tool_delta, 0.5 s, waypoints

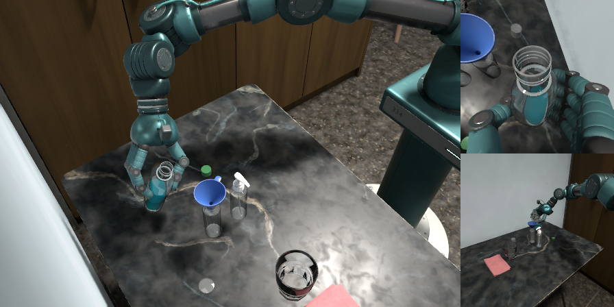R -161 737 526, 2 76 -65, -91 -24 -32, 40, tips 0 -30 144, 35 27 146, 12 28 147, -12 27 146, -35 24 146. Camera 862, -1 77 63, 100 2 0

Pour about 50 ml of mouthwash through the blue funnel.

R501496488508476464485t500516495i500492498m500491498r500492498l500496499
